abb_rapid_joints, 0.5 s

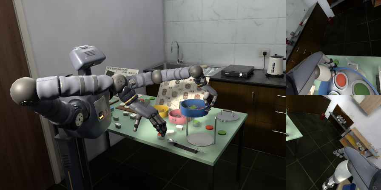R joints -7 130 26 121 104 -56 51, 463 -270 324, 0 0 -100, 100 0 0, 96, tips 15 -12 123, 21 106 124, 4 106 125, -13 107 122, -28 104 102. L joints 94 35 -79 70 67 -87 51, 677 248 222, -17 -5 -98, -94 -29 17, 0, tips 15 -41 124, 24 -52 126, 6 -53 125, -11 -43 56, -22 -42 51. Torso joints 631. Base. Camera 696 -1060 764, -28 90 -33, 96 28 -7
T_ROB_R: MoveAbsJ [-6.6,129.5,26.4,121.3,104.0,-56.3,50.6], vmax, fine, tool0;
T_ROB_R: g_MoveTo 96.0;
T_ROB_R: Set_thumb [14.9,-12.0,123.1];
T_ROB_R: Set_index [21.1,105.7,124.2];
T_ROB_R: Set_middle [3.9,106.3,125.3];
T_ROB_R: Set_ring [-12.5,106.7,121.6];
T_ROB_R: Set_little [-28.2,104.4,102.2];
T_ROB_L: MoveAbsJ [94.5,35.1,-78.9,70.4,67.4,-87.5,50.5], vmax, fine, tool0;
T_ROB_L: g_MoveTo 0.0;
T_ROB_L: Set_thumb [15.1,-40.5,123.9];
T_ROB_L: Set_index [24.3,-51.6,125.6];
T_ROB_L: Set_middle [5.8,-52.8,124.6];
T_ROB_L: Set_ring [-10.5,-43.4,55.6];
T_ROB_L: Set_little [-22.1,-41.9,50.8];
Set_torso [631.0];
Set_base [0.0,0.0,0.0];

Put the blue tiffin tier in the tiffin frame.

T_ROB_R: MoveAbsJ [-6.5,129.4,26.4,121.4,104.0,-56.3,50.6], vmax, fine, tool0;
T_ROB_L: MoveAbsJ [94.2,30.5,-79.1,57.7,65.3,-85.5,48.9], vmax, fine, tool0;
T_ROB_L: Set_thumb [22.5,-84.1,94.3];
T_ROB_L: Set_index [16.9,-28.1,112.5];
T_ROB_L: Set_middle [4.0,-32.5,112.2];
T_ROB_L: Set_ring [-10.3,-42.9,55.7];
T_ROB_L: Set_little [-21.6,-41.9,50.8];
